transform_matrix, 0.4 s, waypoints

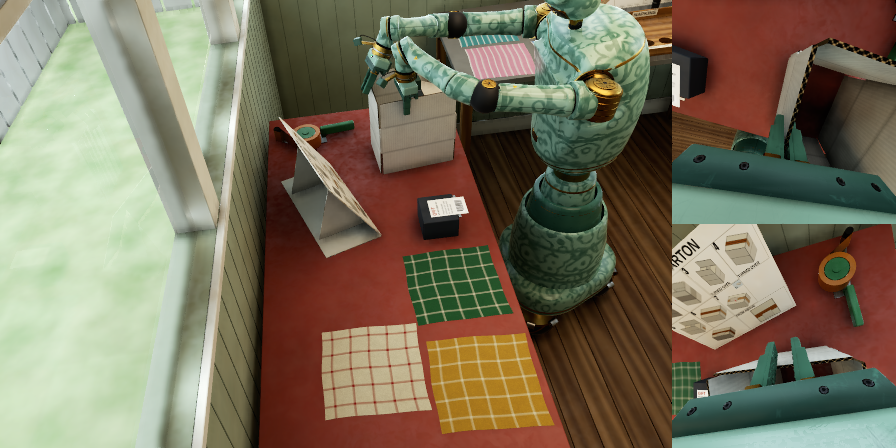R 712 -86 287, 47 21 -86, 16 -98 -16, 21. L 589 13 253, 1 -3 -100, 17 -99 4, 3. Base. Camera 744 1640 1353, 6 -72 -70, -99 3 -11
right matrix: 0.868 0.158 0.471 0.712 0.062 -0.975 0.213 -0.086 0.493 -0.156 -0.856 0.287; gripper: 0.021
left matrix: 0.986 0.167 0.015 0.589 0.167 -0.985 -0.034 0.013 0.009 0.036 -0.999 0.253; gripper: 0.003
base: 0.000 0.000 0.000

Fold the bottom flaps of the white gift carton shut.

right matrix: 0.868 0.158 0.470 0.702 0.062 -0.975 0.213 -0.088 0.492 -0.156 -0.856 0.286
left matrix: 0.986 0.166 0.022 0.589 0.167 -0.985 -0.034 0.012 0.016 0.037 -0.999 0.253; gripper: 0.000
